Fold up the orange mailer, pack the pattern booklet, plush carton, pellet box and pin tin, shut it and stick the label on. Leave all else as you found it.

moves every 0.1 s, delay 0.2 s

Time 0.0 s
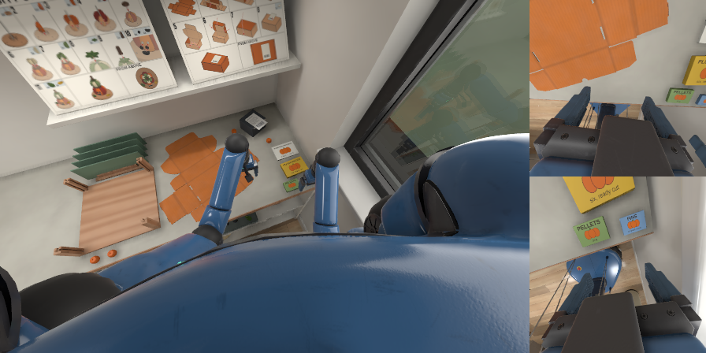C563 R556685332500600500597500524094e554652257 L481678341500600500597500524094e459645268

hold
R494498502507500501500 L491498501508500500500
R485494505517500502500 L478493503521500499500
R475494504519500503500 L464492501523500500500
R468499502515500503500 L453495496515500503500
R469504502508500503500 L454500494506499505500
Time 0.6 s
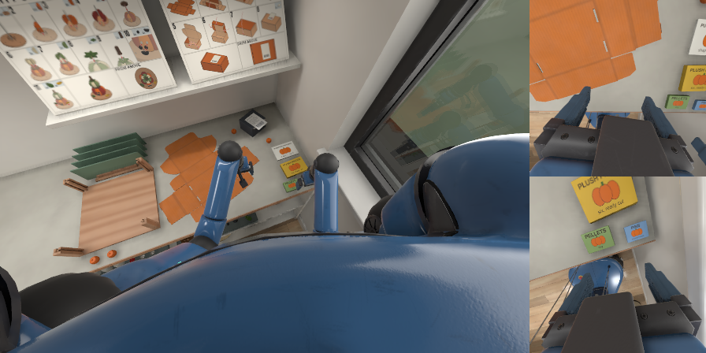C563 R550684334497598519597498524094e554651247 L471676341500597523597494524094e454649256

R475506503 L464503496499499505500
R485505503499499502500 L478503499496499504500
R494502502
L499500500
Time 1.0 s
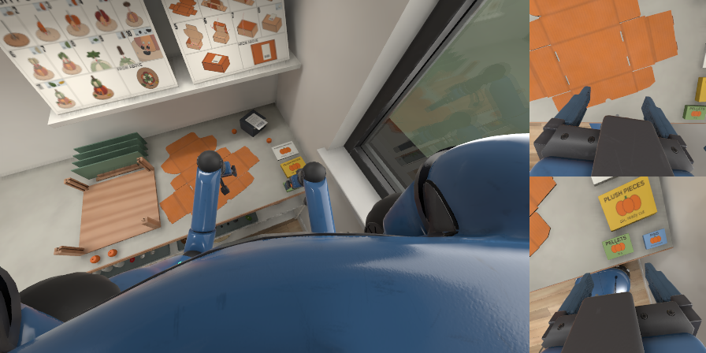C563 R539685335494597525597499524094e557650244 L456677339494597525597500525094e451650251

hold
hold
hold
B501500501
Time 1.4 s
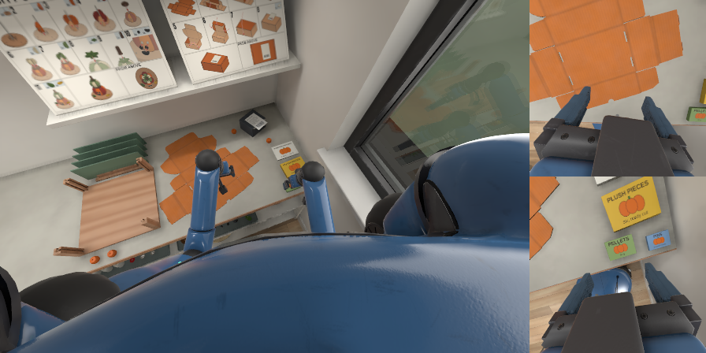C563 R539685335493597525597500525094e557650245 L455677340493597525597500525094e451650252

B506501507
B515502518
B523503527
B527503532
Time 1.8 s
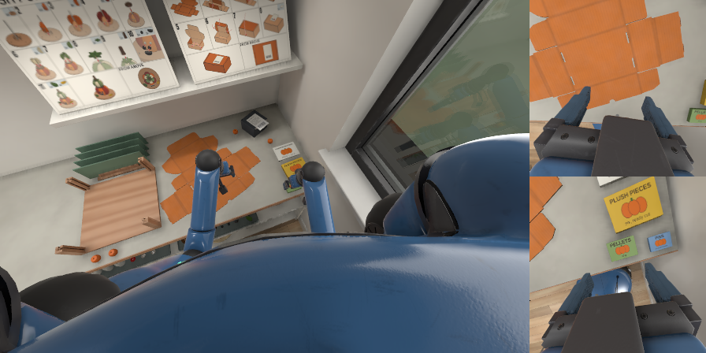C563 R538685335493597525597500525094e556650244 L455676340493597525597500525094e451651252

B528503533
B524503528
B515502519
hold
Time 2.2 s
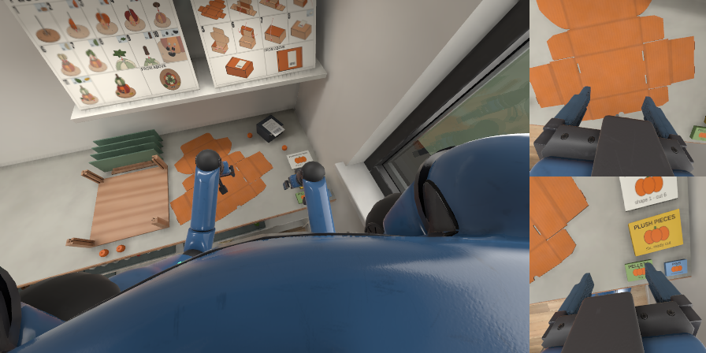C563 R539686334494597524597500525094e558650241 L456677339494597524597500525094e452650249

R502498495
hold
hold
hold
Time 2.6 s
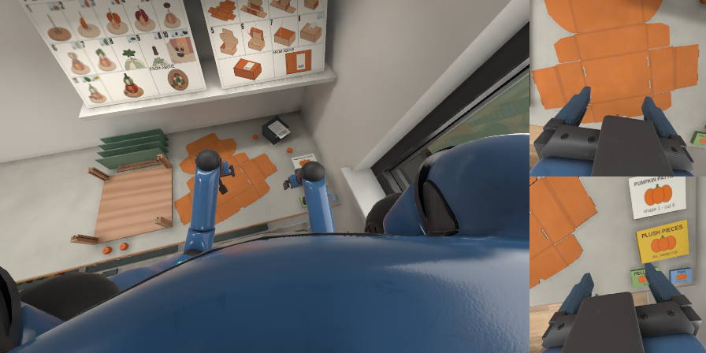C563 R539685335493597525597500525094e556650246 L455677340493597525597500525094e451651253

hold
hold
hold
hold
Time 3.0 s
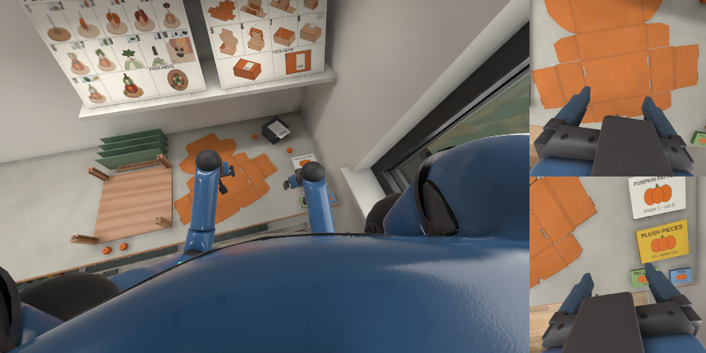C563 R539686334494597525597500525094e557650244 L455677339493597525597500525094e451650251

R501500499 L501500499
R500506500e500506500 L500506500e500506500
R499513501e500513500 L499513501e500513500
R499517501e500518500 L499517501e500518500
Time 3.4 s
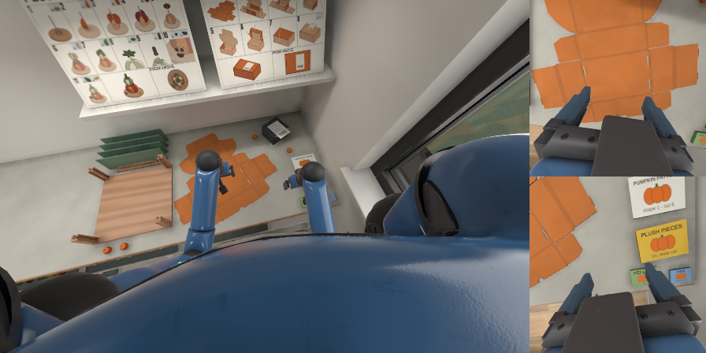C563 R539686335493597525597500525094e557649245 L455677340493597525597500525094e451650252

R500514500e500516500 L500514500e500516501
R501508499e500510500 L501508499e500509500
hold
R500500500 L500500500
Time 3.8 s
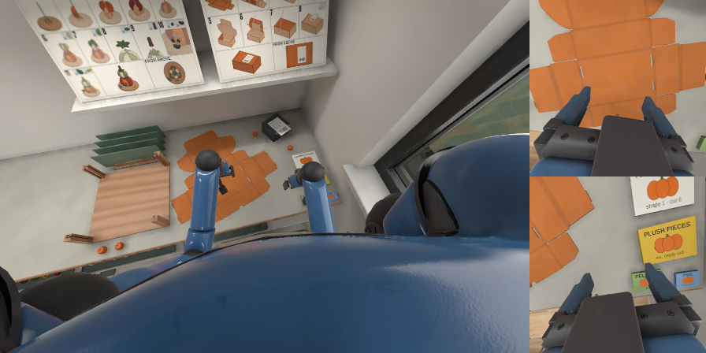C563 R539685335493597525597500525094e557650244 L455677339493597525597500525094e451650251

hold
hold
R486502514500499500460 L486504500500499500460
R472505529500497500460 L472509499500497500460
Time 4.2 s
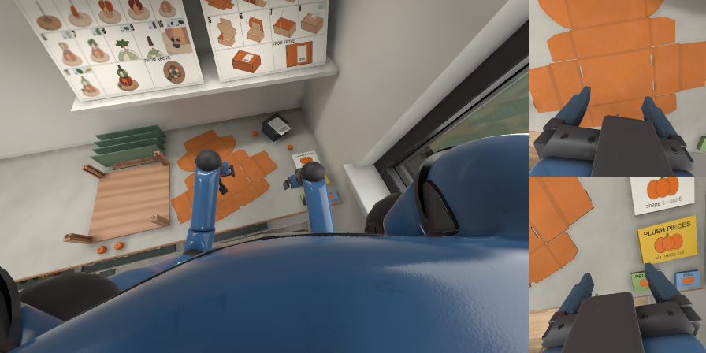C563 R538686336493597525597500525094e557650245 L455677340493597525597500525094e451650251

R463506538500495500460 L463513500500495500460
R458507543499494500460 L457515500499494500500
R457508544499494500460 L455516500499493500460
R457508544500493500460 L455515499500492500460
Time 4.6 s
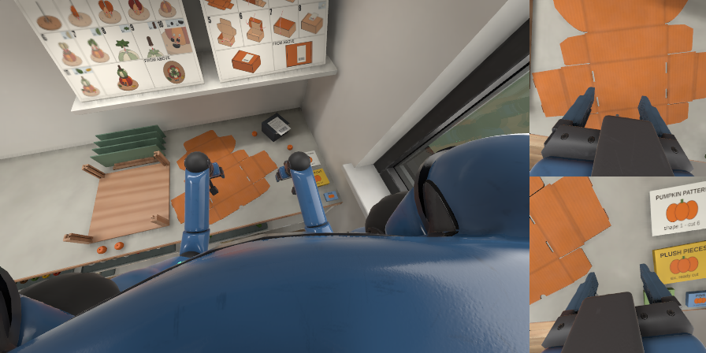C563 R524688350492597524595500531063e553652263 L440682339492597524595500531066e448651250

R458508544500493500460 L456515499500492500460
R458508544500493500466 L456516499500492500463
R457509543500492501500 L456517499500492501500
R457510544500492501500 L456518499500492501500
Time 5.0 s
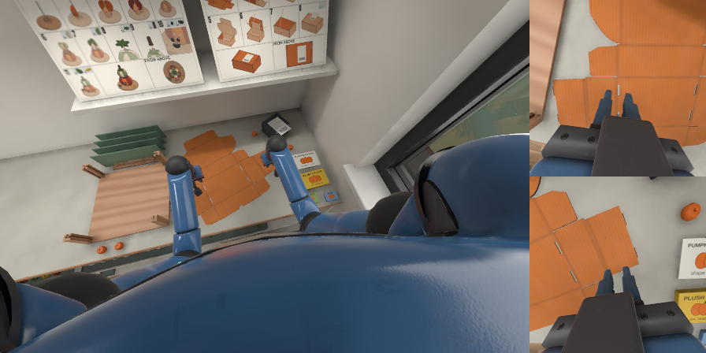C563 R504693370491597522591499541005e543648285 L420689339490597522591499542008e445651251

R459512542500492501500 L461519500500492500500
R463514538501492500500 L468520500500493500500
R473516529501494500500 L479519499500495501500
R483518518501495501500 L488518499500496501500
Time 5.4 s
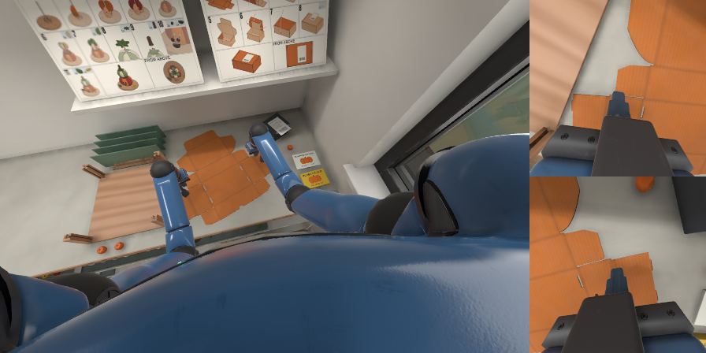C563 R486698388488597520586500552000e531637305 L403698338488597521585499553000e441650253

R492519507 L496518499
R499517500 L501516499
R501509499500500500500 L502509498
R501502500 L501502499
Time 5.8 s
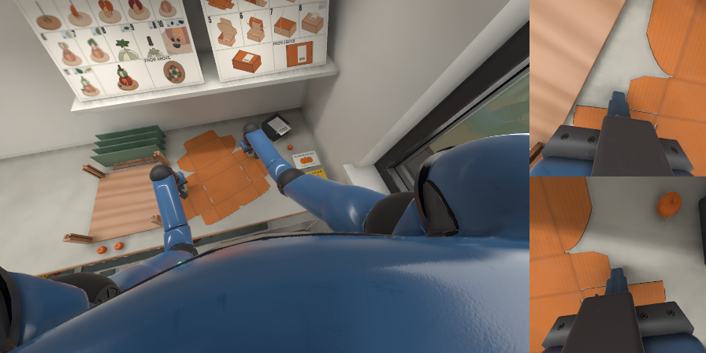C563 R481706392487597520583500555000e526631312 L400706338487597520583500556000e441650254

hold
hold
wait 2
R500501496 L504500498
R503501492 L508501499
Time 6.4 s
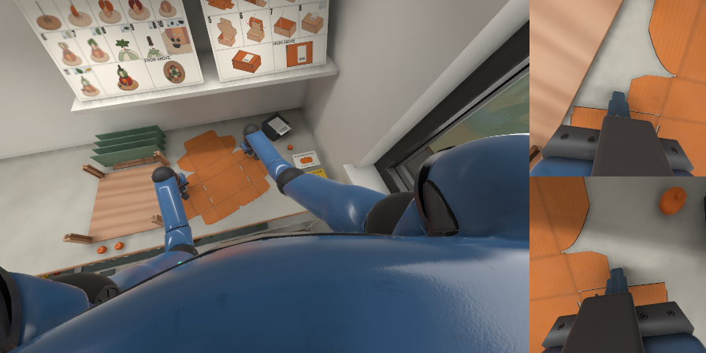C563 R481707392487597520583500555000e526631312 L400707338486597520583500556000e441650253

R517501485500506500500 L511501509500506500500
R533501480500513500500 L515500520500513500500
R544502476500518500500 L520500530500518500500
R547501475500519500500 L523500534500519500500
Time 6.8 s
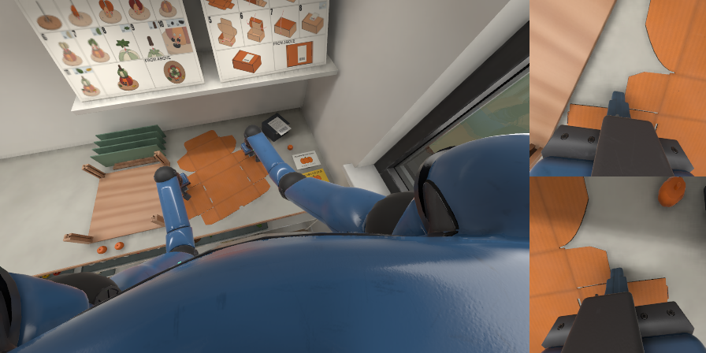C563 R489707387489597521588500547000e532638304 L405707342488597521588500547000e441649256

R537502479499516500500 L520500528500516500500
R524500486499511500500 L513500520500511500500
R513495497500506500500 L504494514
R504489507 L498488511
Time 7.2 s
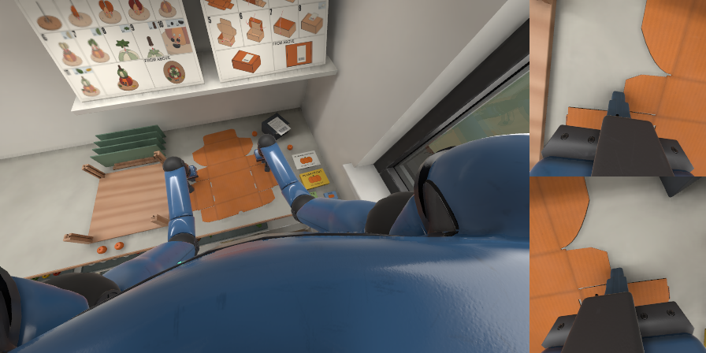C563 R504707377494597523597500526000e540646291 L412707353493597523597501525000e440647264

R500491507 L497491506
hold
hold
R500499500
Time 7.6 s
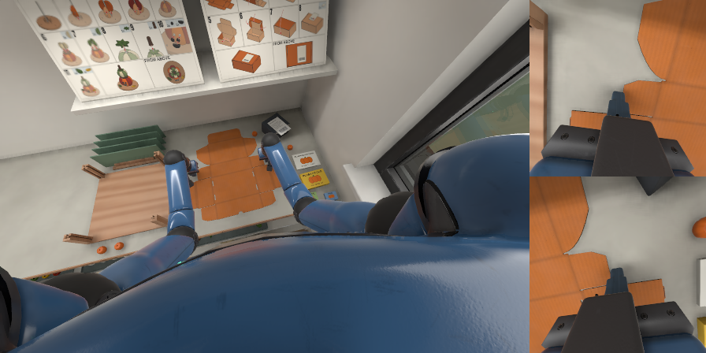C563 R505704380494597524597500524000e541646292 L412704357494597523597500525000e439646267

hold
L500499500500501500500
hold
R500499500
hold
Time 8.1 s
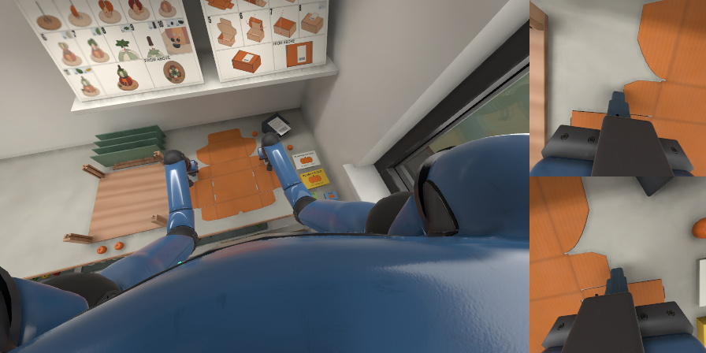C563 R505704380494597524597500524000e541645292 L412704357494597523597500524000e439646267

hold
L500500499
hold
R497498508503500501500 L498498507502499500500
R493494523508499502500 L494494521504499500500
R489492537513499504500 L490492534505499501500
R486494546515499505500 L487494542506498501500
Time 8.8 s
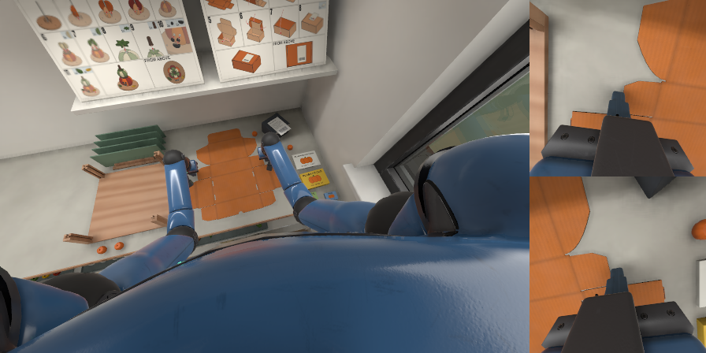C563 R504703385492595529597501525000e540645294 L410703361494596526597500525000e438644270

R485496548516499504500 L487497544507498501500
R485497546515499504500 L488499542507499501500
R488500537513499504500 L491501534506499501500
R492504527511499504500 L493505524505499501500
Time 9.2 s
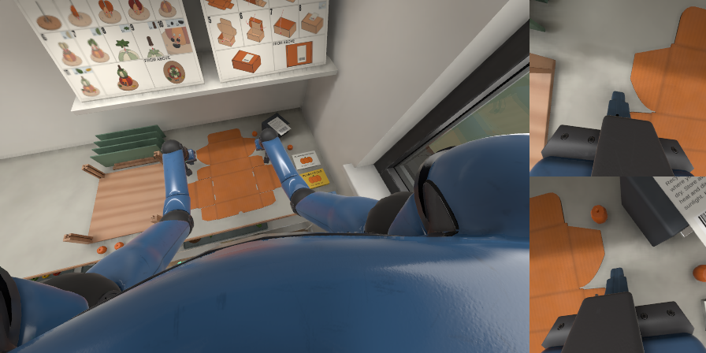C563 R498701402486587547597501526000e536640302 L405701377492594534596499527000e434636283

R494509516508499503500 L497510514504499501500
R497513506504500501500 L500514506
R499512500 L501513501
R499506499
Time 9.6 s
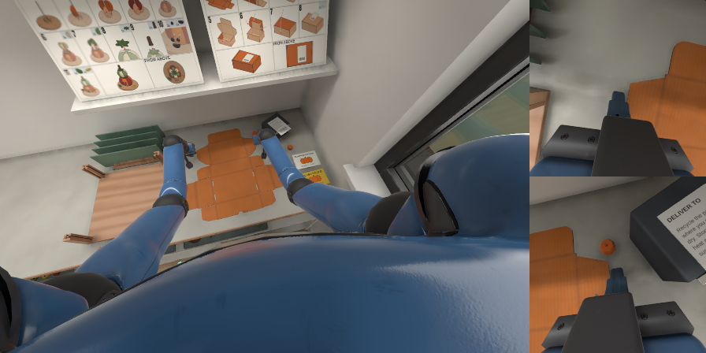C563 R494704413482579558596502528000e535637307 L403705387490591539596498528000e432631290

R500501500500500500510 L500500500
R500501501500500500505
hold
hold
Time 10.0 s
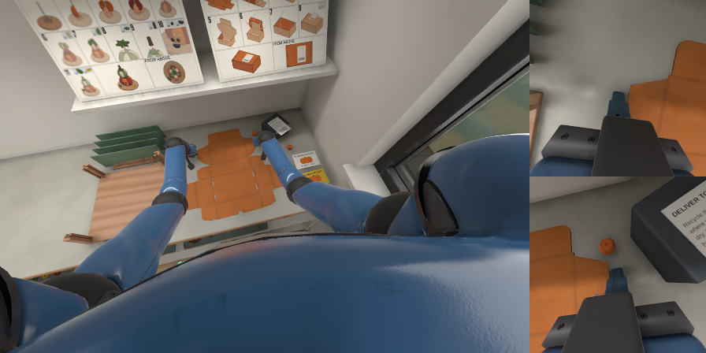C563 R494705413482579559596502527000e535637307 L403707387490591540596499528000e432631291

hold
hold
R497501499 L504500500
R494502499 L508501501
